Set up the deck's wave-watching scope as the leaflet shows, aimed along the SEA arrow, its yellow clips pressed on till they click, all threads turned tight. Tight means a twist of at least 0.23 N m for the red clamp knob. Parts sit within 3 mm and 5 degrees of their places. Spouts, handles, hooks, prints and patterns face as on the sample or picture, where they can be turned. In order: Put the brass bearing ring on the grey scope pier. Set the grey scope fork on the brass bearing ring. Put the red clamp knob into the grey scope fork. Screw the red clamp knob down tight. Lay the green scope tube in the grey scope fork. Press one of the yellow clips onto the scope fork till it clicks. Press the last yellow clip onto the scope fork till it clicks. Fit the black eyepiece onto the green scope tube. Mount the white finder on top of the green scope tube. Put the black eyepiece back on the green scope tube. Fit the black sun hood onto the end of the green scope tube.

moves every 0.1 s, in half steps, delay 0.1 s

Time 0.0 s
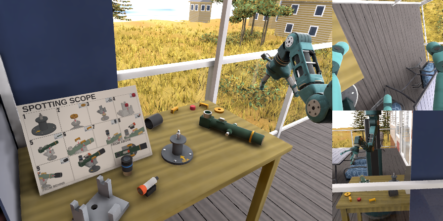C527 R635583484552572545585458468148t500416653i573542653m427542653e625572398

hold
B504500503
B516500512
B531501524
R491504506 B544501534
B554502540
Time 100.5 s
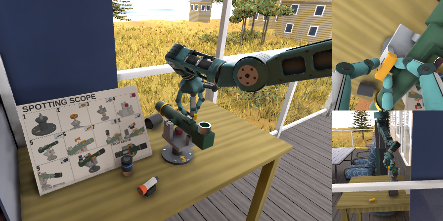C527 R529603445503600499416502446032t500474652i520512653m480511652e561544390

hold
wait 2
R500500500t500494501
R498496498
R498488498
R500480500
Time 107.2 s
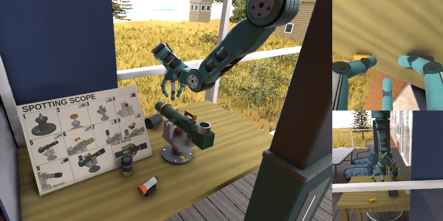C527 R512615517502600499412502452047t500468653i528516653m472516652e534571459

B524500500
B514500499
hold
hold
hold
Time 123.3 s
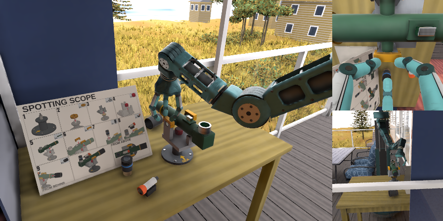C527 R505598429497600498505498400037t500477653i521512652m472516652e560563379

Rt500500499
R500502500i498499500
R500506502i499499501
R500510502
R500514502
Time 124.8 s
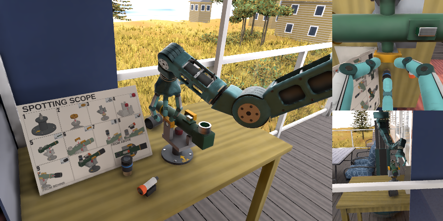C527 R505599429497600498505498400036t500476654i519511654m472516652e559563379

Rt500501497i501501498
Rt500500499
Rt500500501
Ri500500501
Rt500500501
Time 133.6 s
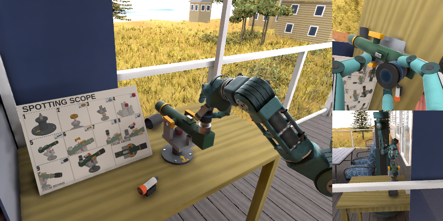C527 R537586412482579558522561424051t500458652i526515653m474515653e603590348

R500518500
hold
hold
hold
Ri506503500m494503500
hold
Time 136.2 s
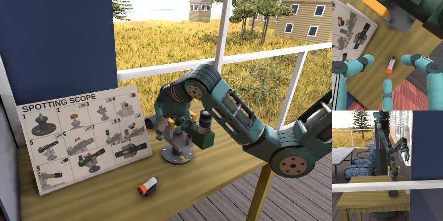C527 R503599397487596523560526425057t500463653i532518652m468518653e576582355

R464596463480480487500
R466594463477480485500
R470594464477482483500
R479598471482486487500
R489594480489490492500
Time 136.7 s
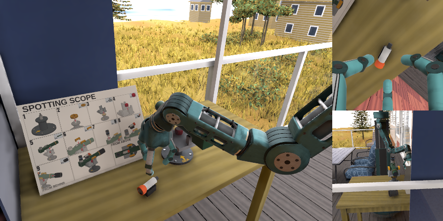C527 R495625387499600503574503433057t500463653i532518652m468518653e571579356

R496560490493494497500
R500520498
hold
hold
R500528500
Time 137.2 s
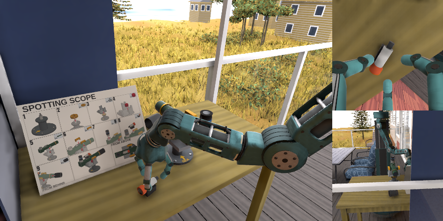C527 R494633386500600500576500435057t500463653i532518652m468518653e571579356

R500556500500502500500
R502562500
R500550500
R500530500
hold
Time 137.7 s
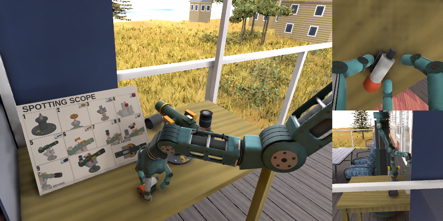C527 R494645386500600500575500434057t500463653i532518652m468518653e571579356

R500500500
hold
Rt500504500i496498501m505497501
Rm503498501
Rm503498501
Ri496498501m504498501
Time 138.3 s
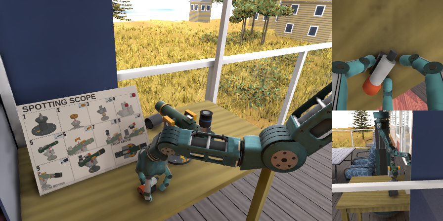C527 R494645386500600500575500434050t500466653i529516653m471517654e571579356

Ri496498501m504498501
Ri496498500m505497500
Ri495497500m506497500
Ri494497499m506497499
Ri494497500m506496499
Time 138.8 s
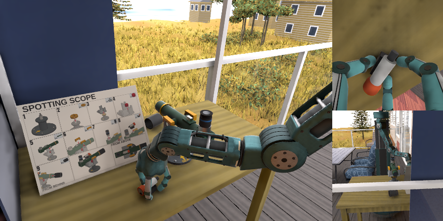C527 R494645386500600500575500434040t500466653i522513654m478513654e571579356

Ri494497499m506496499
Ri495497499m505497499
hold
Rt500501499m502499499
R500494500m503499499
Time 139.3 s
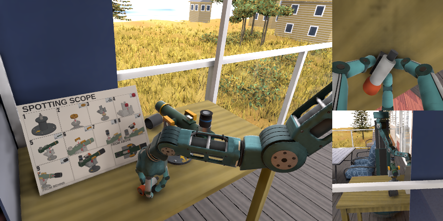C527 R494645385500600500575500434031t500466653i517510653m484509653e571579356

R500462500t500502499m503498498
R500432500t500503499m503498498
R500444500t500504499i498499499
R502478500
Rt500505499m501500499
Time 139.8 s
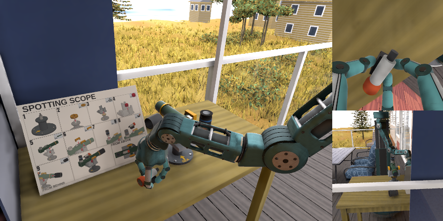C527 R494635385500600500575500434029t500467652i516509653m485508652e572579356

Ri498499499m501500500
Rm500500501
hold
hold
R500496500
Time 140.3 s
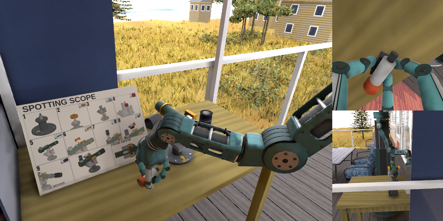C527 R495635385500600500575500434029t500468652i516509652m484509653e571579356

hold
hold
hold
R500496500
R500484500e502486500
R500466500e502468500
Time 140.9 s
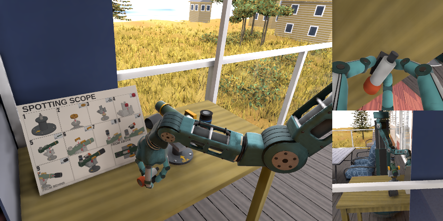C527 R494635385500600500575500434029t500468652i516509652m484509653e571579356

R500452500e502458500
R502448500e500458500
R502452500e500458500
R500456500e500458500
R500462500e500458500
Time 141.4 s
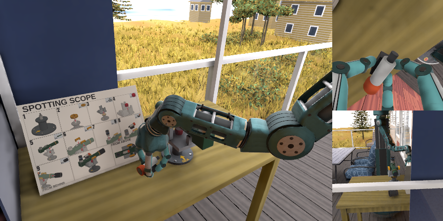C527 R495621385500600500575500434029t500468652i516509652m484509653e571567356

R500460500e500458500
R500460500e502458500
R500466500e502458500
R500482500e502470500
hold
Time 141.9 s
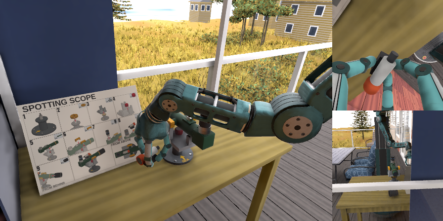C527 R494612385500600500575500434029t500468652i516509652m484509653e571556356

hold
hold
hold
hold
B494500500
B481500500
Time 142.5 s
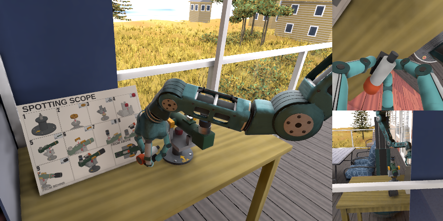C527 R494612386500600500575500434029t500468652i516509652m484509653e571557356

B467500500
B463500500
B470500500
B485500500
hold
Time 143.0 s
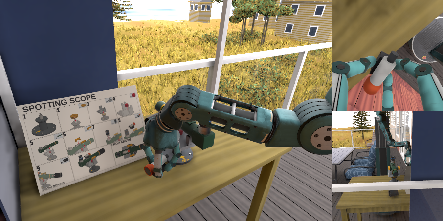C527 R503611371500600501575501434029t500468652i516509652m484509653e580557343

hold
hold
hold
hold
hold
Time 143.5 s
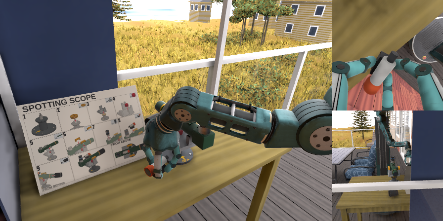C527 R502613374500600500575500434029t500468652i516509652m484509653e579557344

hold
hold
hold
hold
R506488515500516500500
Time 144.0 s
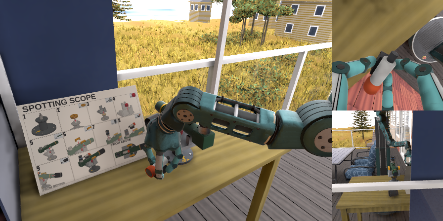C527 R502613373500600500575500434029t500468652i516509652m484509653e579557343

R511476533498532500500
R510472547498540502500
R508476551500540502500
R510478551500538500500
R512474547498538500500
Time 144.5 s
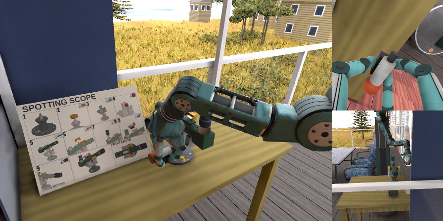C527 R504608382499600499556500417029t500468652i516509652m484509653e577555346

R513472542498538500500
R515474540498540500500
R515474540500540500500
R513474542500538500500
R511474543498538500500
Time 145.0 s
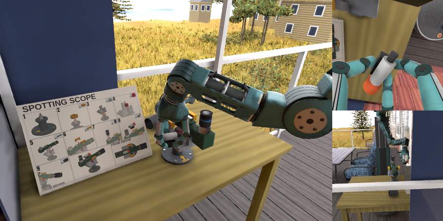C527 R508600394497600498519499402029t500468652i516509652m484509653e573550353

R513474542498538500500
R513474541500538500500
R513472542502538500500
R513472544502540502500
R515474546500540502500
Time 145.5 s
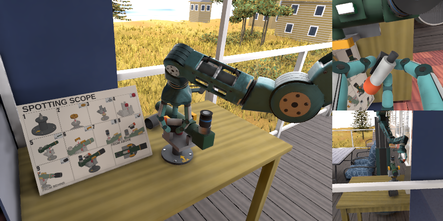C527 R511593406496600499484499401029t500468652i516509652m484509653e568545360

R515476544500538502500
R517478542500538502500
R518480538500538502500
R520482535500538502500
R521486529500538502500
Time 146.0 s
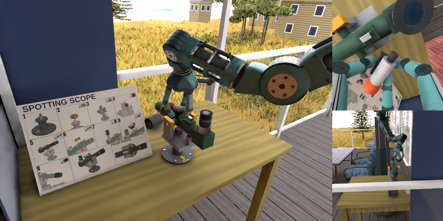C527 R516588417494600501450498414029t500468652i516509652m484509653e566538367

R523488527500538500500
R524492524500538500500
R524498523500538500500
R523518519498536500500
R520532513500530500500
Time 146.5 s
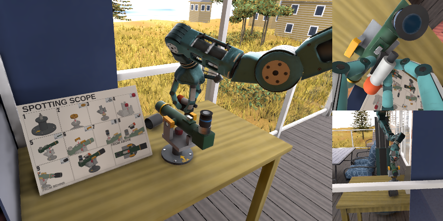C527 R522586424494600503423497436029t500468652i516509652m484509653e565534373

R513526506500516500500
hold
hold
hold
hold
R500506500
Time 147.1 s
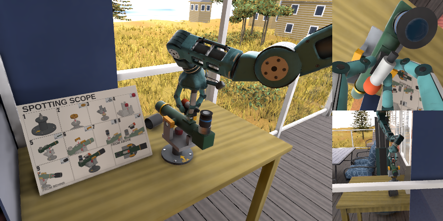C527 R524590425494600503417497445029t500468652i516509652m484509653e566534373

R498512500498502500500
R500516500
R500514500500500500500
R500516500
R500516500
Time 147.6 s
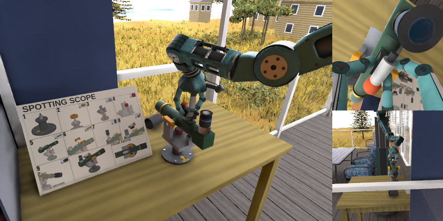C527 R524594425494600503416497445029t500468652i516509652m484509653e565533374

R500520500
R500520500
R500514500
hold
hold
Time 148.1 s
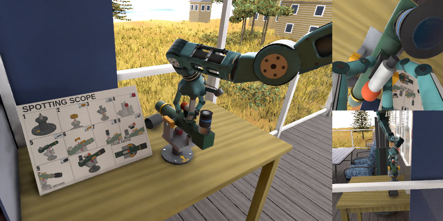C527 R524597425494600503416497445029t500468652i515509652m484509653e565533374

hold
R500494500502500502500
R500484498506502501500
R500484498
hold
hold
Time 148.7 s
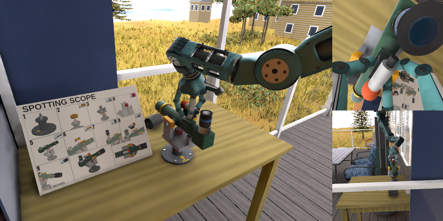C527 R524594425493600506416498446029t500468652i515509652m484509653e566535372

hold
R500500502502500500500
R502502502
R502508500
R500512498
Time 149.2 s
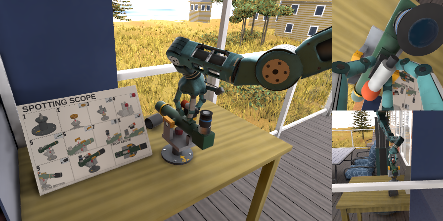C527 R524595425494600507416498446029t500468652i515509652m484509653e566535372

R500516500
R500516500
R500518500
R500520500
R500514500
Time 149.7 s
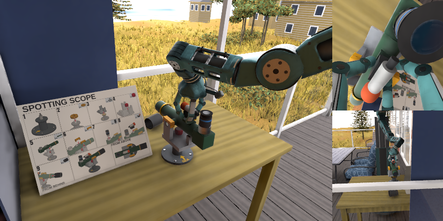C527 R524598425494600507416498446028t500468652i515509652m484509653e566535372

R500506500t500497501i501501501m500500499
Rt500495501i502501502
Rt500494502
R500502502t500496501
R502490502498500500500t500500501
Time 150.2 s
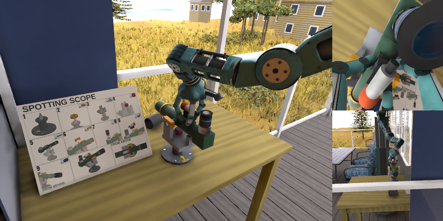C527 R524600425494600507416498446032t500464653i516509653m485509652e566535372

R502478500t500503499i499500499
R502482500i498499499
R502490500m502499500
Ri498499498m502499500
Rt500502499i497498498m503498500
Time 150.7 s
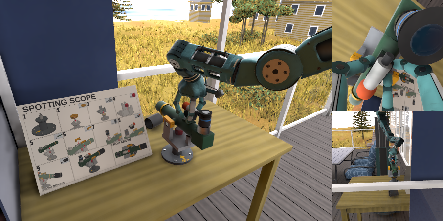C527 R524596425493600506416498446031t500466653i516509653m484509653e566535372

Rt500503499m504498500
Rt500505499m504498499
Rt500506499
Ri499500500m502499498
hold
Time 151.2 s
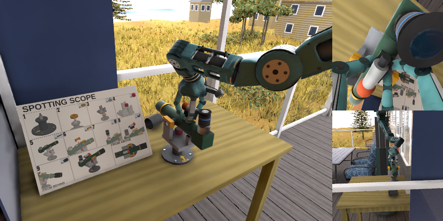C527 R524596425493600506416498446028t500466653i514508652m485508653e566535372

hold
R498498498507500493500
R497496496514500486500
R495496497517502481500
R495496497519502479500
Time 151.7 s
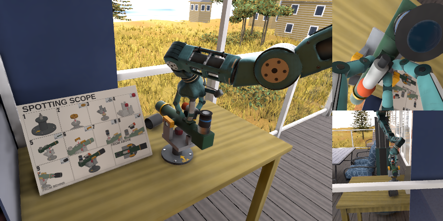C527 R524596425500599512416507446029t500467653i515509652m485509652e563532371

R495494497519500479500
R497494496519500479500
R501494496512500486500t500500499i501500500m499500500
R503496495
Rm499501500
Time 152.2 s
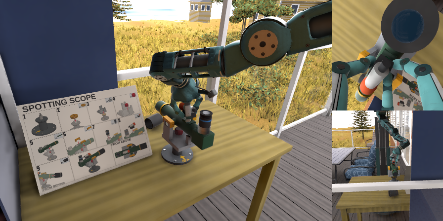C527 R524595425516595526419527449030t500466653i516509653m485509652e554521370

Ri499500499
Rt500502499
Rt500504500i498499500
hold
hold
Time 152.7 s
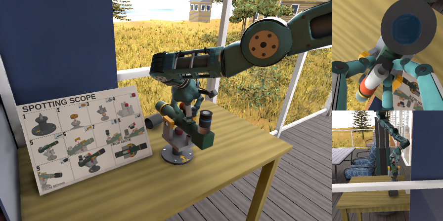C527 R524596424516595526419527449030t500467652i516509652m484509652e554521370

hold
Rt500500499i500500499m502499500
hold
Rt500500499m503498500
Ri499500499
